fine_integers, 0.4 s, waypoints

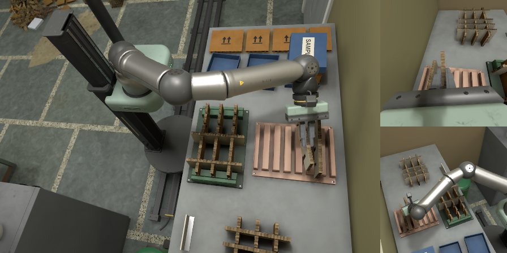R 695 -258 1002, 14 -74 -66, -98 -19 0, 9. Camera 557 -599 1797, -26 41 -88, 96 17 -21
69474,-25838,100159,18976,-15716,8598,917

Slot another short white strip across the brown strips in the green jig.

65041,-24397,102869,22920,-11471,10444,714
